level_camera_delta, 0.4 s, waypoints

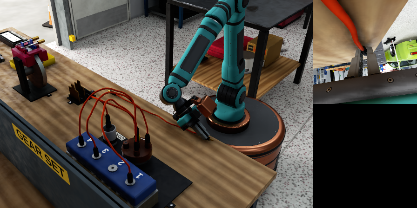R 196 912 1059, 64 62 -45, 57 0 82, 10. Camera 929, 0 58 82, 100 1 0

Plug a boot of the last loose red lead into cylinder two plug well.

R502479495501500501490
